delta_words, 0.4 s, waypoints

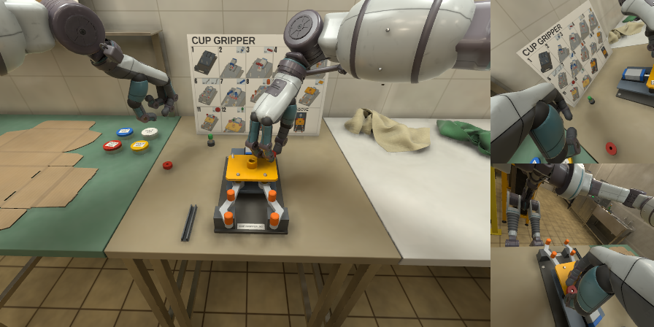R 63 299 454, 2 100 -1, -76 1 -65, 14, tips 22 40 153, 33 74 154, 8 76 154. L -232 266 563, 0 100 0, -52 0 -85, 8, tips 24 -38 133, 26 -78 136, 8 -54 93. Base. Camera 391, 0 60 80, 100 0 0

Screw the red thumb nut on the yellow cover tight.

R left 1 tipaway 1 cw 46 tipleft 1 close 14t502526491i498488496m500488494 L right 0 open 1t500500500i500500500m500500500 B500500500
